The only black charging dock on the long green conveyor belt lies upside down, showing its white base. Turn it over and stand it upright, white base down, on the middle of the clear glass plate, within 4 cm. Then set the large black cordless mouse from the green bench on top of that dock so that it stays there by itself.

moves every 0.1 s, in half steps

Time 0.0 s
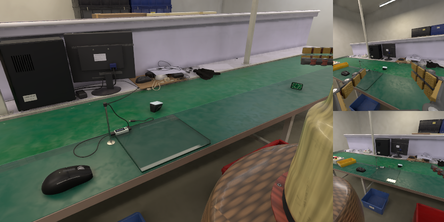C526 R609536424414507551551504586132e621446347

R499496498500500500460
R486500504508496494460
R466504515519492485460
R441510529531486472500
R422512539542482463460
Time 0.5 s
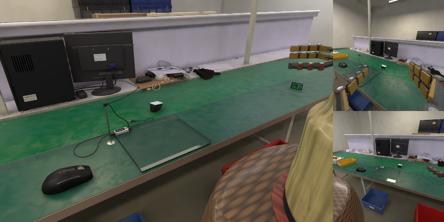C526 R600538428412511546544483588118e618446351

R412514545549478456460
R410516544551476455460
R410516544552476457468
R412518545552474457500
R412518545552474457500
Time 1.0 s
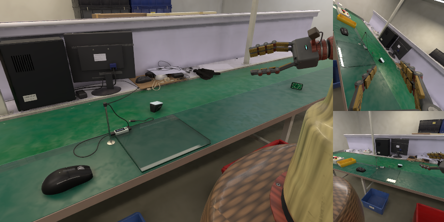C526 R577543441411528535508433574073e603443360

R412518545554472460500
R412518543553468462500
R416520544553466463500
R417520542550466465500
R418522538550464465500
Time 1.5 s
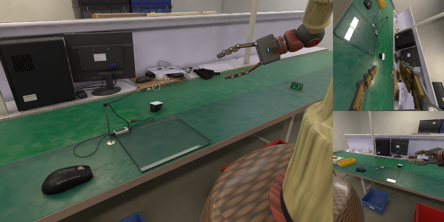C526 R554549454413543525465412532072e587443368

R420520539550460467500
R422522537549458469500
R425524536548456471500
R425524534548454472500
R428524533547452474500
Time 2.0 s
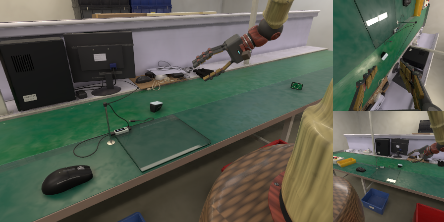C526 R534556464420558513441424475072e573447375

R430522531547450476500
R433524530544448478500
R435524529544448480500
R438524525541446481500
R441524522541444483500
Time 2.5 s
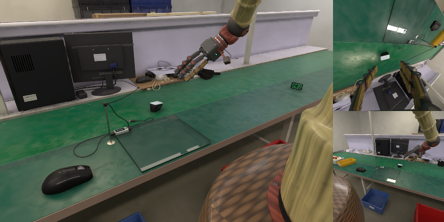C526 R517563472429570501454454424072e561456383

R446526521540442485500
R449526518538440486500
R452526515535440487500
R455526512534438489500
R458526508533438493500
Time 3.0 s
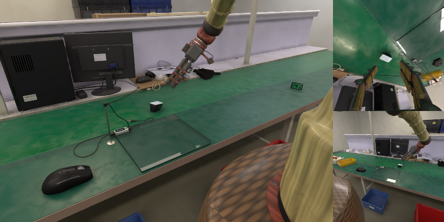C526 R504571477440579488502487401072e549468389

R462526508531436495500
R465526506529436494500
R467528505529434494500
R468526503526436495500
R470526502524436497500
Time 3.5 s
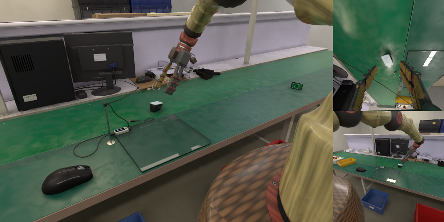C526 R495579479455586478557509418072e540485394

R475522499521446498500
R480516498517458499500
R490504497511476499500
R495500494504490499500
R500496494
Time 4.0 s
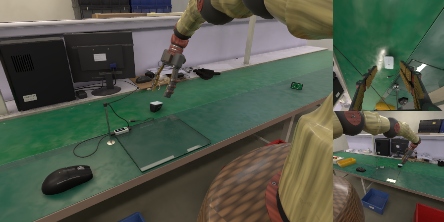C526 R492583480462589475577515438072e534494396

hold
hold
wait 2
R501494490
R501492488
hold
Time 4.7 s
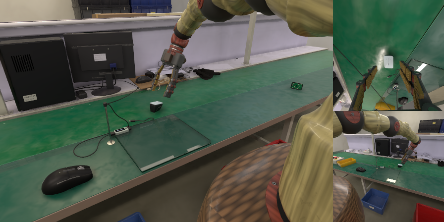C526 R492582479462589475577515438072e534493395

R500494492
hold
hold
R493514494
R488534490502502499500
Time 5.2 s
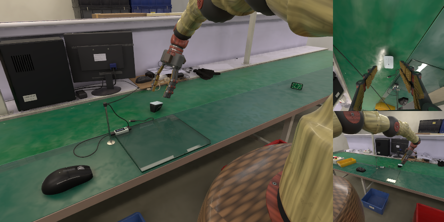C526 R491584479462589476577515437072e534493395

R485552487
R484548489502502501460
R487542488500502500460
R489528488502502501460
R492512491
